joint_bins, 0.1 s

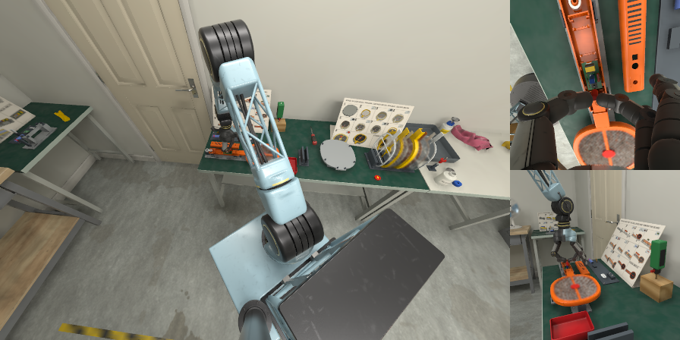R joints 7 46 -5 102 8 32 37, 716 -115 82, 0 1 -100, 59 -81 -1, 4, tips 0 -16 158, 30 95 176, 0 12 160, -30 95 176. Torso joints 572. Camera 0 164 912, 47 -32 -82, -55 -83 0

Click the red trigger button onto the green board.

129 129 128 127 128 130 128 0 128 128 128 128 128 128 128 128 128 128 128 128 128
